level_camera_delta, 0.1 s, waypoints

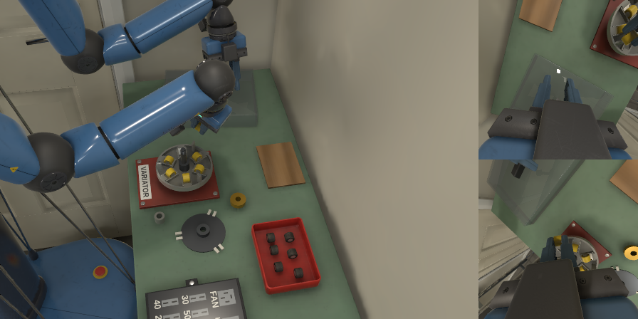R -59 788 762, -15 91 39, 82 34 -47, 14. L 0 795 903, 12 94 -31, -93 0 -36, 28. Base. Camera 908, 3 76 64, 100 -3 0

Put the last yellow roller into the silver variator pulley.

R490504494492480489486 L512501523519500508500 B500500500
